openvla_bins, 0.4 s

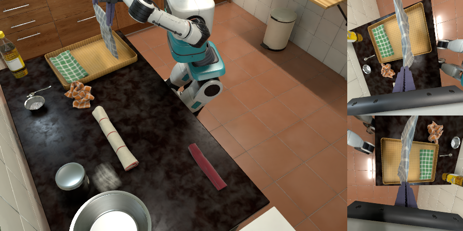R -433 -629 1607, -20 71 68, -86 20 -47, 2. L -325 -470 1473, -20 71 67, 86 -20 47, 2. Base. Camera 1897, 0 -64 -77

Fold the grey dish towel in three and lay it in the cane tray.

102 112 141 129 118 117 0 115 106 146 128 120 115 0 128 128 128
